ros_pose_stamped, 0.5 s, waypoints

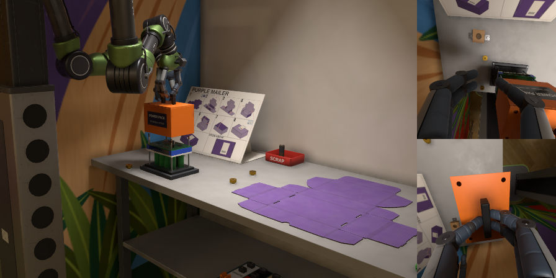R 424 0 1089, -11 -1 -99, -99 -1 11, 8, tips 0 -13 145, 12 12 146, -12 12 147. L 512 123 1042, 0 0 -100, 1 -100 0, 30, tips 0 24 145, 12 -23 147, -12 -23 147. Base. Camera -584 -1236 1285, 68 70 -22, 72 -70 1
right_pose: {position: {x: 0.4237, y: -0.0003, z: 1.0893}, orientation: {x: 0.710, y: -0.702, z: -0.035, w: 0.039}}
right_gripper: {position: 0.0083}
right_thumb: {thumb_x: 0.0000, thumb_y: -0.0131, thumb_z: 0.1448}
right_index: {index_x: 0.0115, index_y: 0.0124, index_z: 0.1461}
right_middle: {middle_x: -0.0115, middle_y: 0.0122, middle_z: 0.1466}
left_pose: {position: {x: 0.5124, y: 0.1232, z: 1.0425}, orientation: {x: -1.000, y: -0.006, z: 0.000, w: 0.002}}
left_gripper: {position: 0.0296}
left_thumb: {thumb_x: 0.0000, thumb_y: 0.0238, thumb_z: 0.1452}
left_index: {index_x: 0.0115, index_y: -0.0229, index_z: 0.1468}
left_middle: {middle_x: -0.0115, middle_y: -0.0228, middle_z: 0.1467}
base: {forward: 0.0000, left: 0.0000, turn_left: 0.000}

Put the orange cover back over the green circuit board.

right_pose: {position: {x: 0.4234, y: -0.0011, z: 1.0220}, orientation: {x: 0.711, y: -0.702, z: -0.036, w: 0.036}}
right_gripper: {position: 0.0000}
right_thumb: {thumb_x: 0.0000, thumb_y: 0.0045, thumb_z: 0.1365}
right_index: {index_x: 0.0115, index_y: -0.0023, index_z: 0.1393}
right_middle: {middle_x: -0.0115, middle_y: -0.0028, middle_z: 0.1399}
left_pose: {position: {x: 0.5123, y: 0.1232, z: 1.0426}, orientation: {x: -1.000, y: -0.006, z: 0.000, w: 0.002}}
left_gripper: {position: 0.0297}
left_thumb: {thumb_x: 0.0000, thumb_y: 0.0240, thumb_z: 0.1450}
left_index: {index_x: 0.0115, index_y: -0.0234, index_z: 0.1464}
left_middle: {middle_x: -0.0115, middle_y: -0.0227, middle_z: 0.1468}
